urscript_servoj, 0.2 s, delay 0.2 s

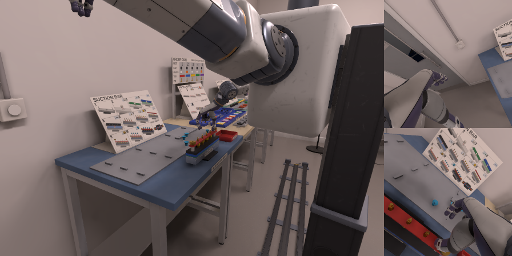R joints 69 64 -91 122 42 -53 55, 494 -219 959, 0 0 -100, 96 29 0, 56, tips 19 8 125, 24 79 125, 6 79 125, -10 40 66, -22 40 59. L joints 157 73 -101 122 98 -115 70, 352 354 1378, 0 0 -100, -88 -48 0, 96, tips 15 12 123, 21 -106 124, 4 -106 125, -13 -107 122, -28 -104 102. Torso joints 783. Base. Camera -115 624 1257, 62 -74 -28, -77 -64 1
servoj([1.2090, 1.1231, -1.5858, 2.1228, 0.7286, -0.9305, 0.9673]) # right
rq_move(106) # right
set_thumb([0.019, 0.008, 0.125]) # right
set_index([0.024, 0.079, 0.125]) # right
set_middle([0.006, 0.079, 0.125]) # right
set_ring([-0.010, 0.040, 0.066]) # right
set_little([-0.022, 0.040, 0.059]) # right
servoj([2.7454, 1.2716, -1.7643, 2.1302, 1.7123, -2.0102, 1.2255]) # left
rq_move(0) # left
set_thumb([0.015, 0.012, 0.123]) # left
set_index([0.021, -0.106, 0.124]) # left
set_middle([0.004, -0.106, 0.125]) # left
set_ring([-0.013, -0.107, 0.122]) # left
set_little([-0.028, -0.104, 0.102]) # left
set_torso([0.783])
set_base([0.000, 0.000, 0.0000])

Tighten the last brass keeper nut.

servoj([1.2094, 1.1851, -1.5808, 2.1024, 0.7695, -0.8732, 0.8939]) # right
rq_move(133) # right
set_thumb([0.012, 0.019, 0.124]) # right
set_index([0.024, 0.080, 0.126]) # right
servoj([2.7481, 1.2715, -1.7622, 2.1322, 1.7159, -2.0126, 1.2281]) # left
set_base([0.000, 0.000, -0.0001])
